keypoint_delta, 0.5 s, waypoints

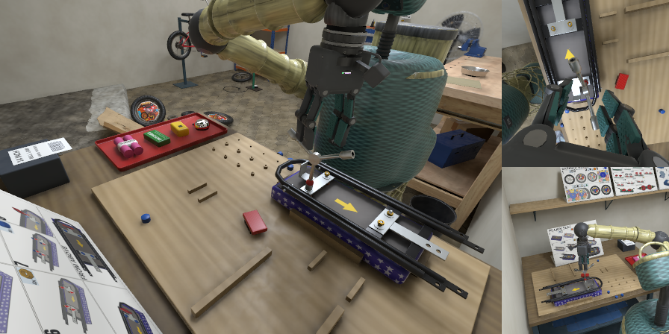R 140 214 434, -1 100 0, -96 -1 -29, 54. Camera 415, 3 56 83, 100 -5 0

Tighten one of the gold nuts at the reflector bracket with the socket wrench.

R499548500500499503502500496
